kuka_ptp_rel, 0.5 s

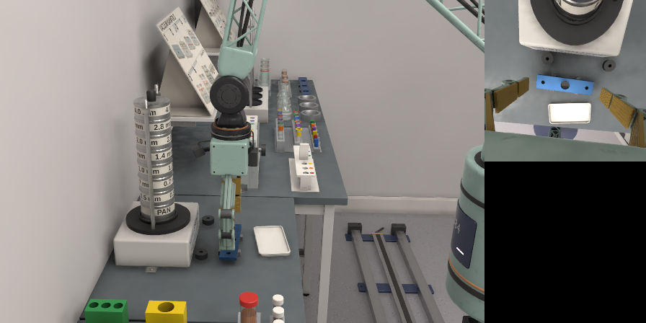R joints 3 46 123 -1 11 0, 665 -32 48, 0 0 -100, -3 -100 0, 176. Torso joints 150. Camera 594 1161 703, 3 -93 -37, -100 -4 0

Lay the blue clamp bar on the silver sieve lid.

PTP_REL {A1 0.00, A2 2.74, A3 -0.28, A4 -0.30, A5 -2.49, A6 0.30}
